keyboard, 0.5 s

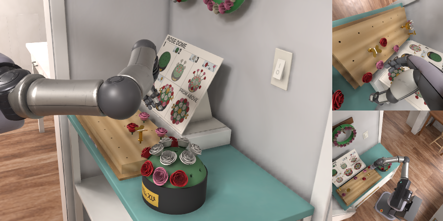R -19 452 1103, 45 89 -9, -38 28 88, 62, tips 13 2 104, 20 77 105, 5 77 105, -8 34 55. Base. Camera 1503, 1 39 92, 100 -3 0

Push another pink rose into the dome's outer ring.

> x1 B -4 -129 11.4
